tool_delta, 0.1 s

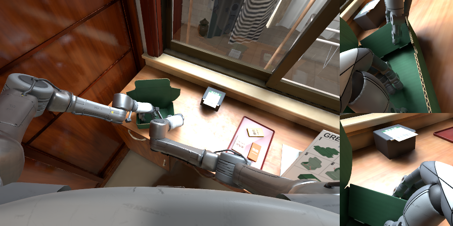R 19 773 452, -16 80 58, 98 6 19, 28, tips 15 27 133, 24 71 135, 7 72 134, -11 70 131. L -127 797 456, 1 100 1, -94 1 -35, 32, tips 15 -27 134, 25 -75 135, 7 -75 135, -11 -76 131. Base. Head 2 58. Camera 816, 0 85 53, 100 0 0

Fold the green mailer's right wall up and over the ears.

R498504502499502500484t500507499i500498500m500499500r500499500 L503501512502501500499t500499500i501499500m500500500r500501500 B500500500
